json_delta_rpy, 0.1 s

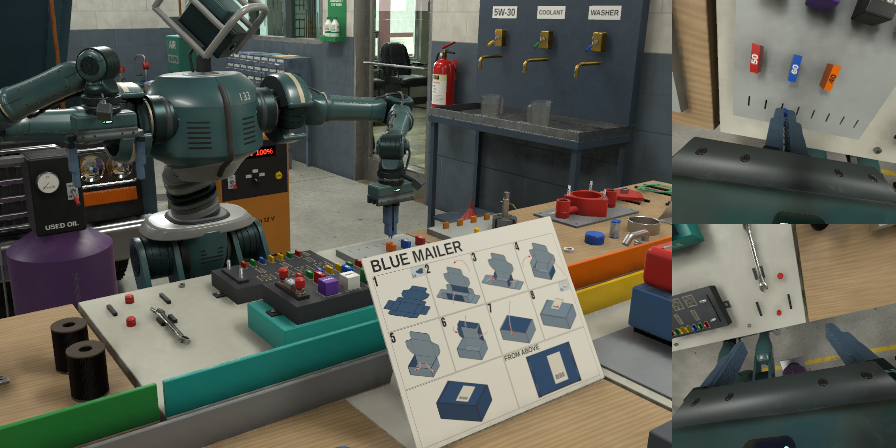R 336 -338 1125, 1 0 -100, -2 -100 0, 110. L 341 340 901, 1 0 -100, -2 -100 0, 4. Base. Camera 1672 -718 1431, -79 53 -29, 56 83 0

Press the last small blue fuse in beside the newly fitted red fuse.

{"left": {"position": {"x": -0.3, "y": -19.8, "z": 6.2}, "grip": 0.00}}
